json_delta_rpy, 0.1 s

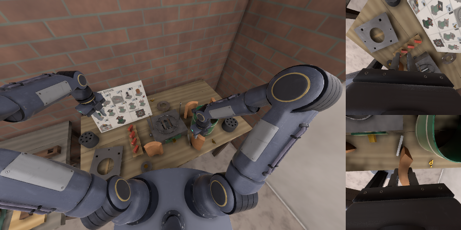R 361 -179 946, -1 -1 -100, 41 -91 0, 25. L 424 344 1105, 0 0 -100, 92 -40 0, 19. Base. Camera 46 -5 1592, 60 -4 -80, -6 -100 0

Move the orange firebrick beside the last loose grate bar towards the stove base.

{"right": {"position": {"x": -1.1, "y": 5.2, "z": 10.8}, "rotation": {"roll": 0.0, "pitch": -0.1, "yaw": 8.8}, "grip": 0.00}}
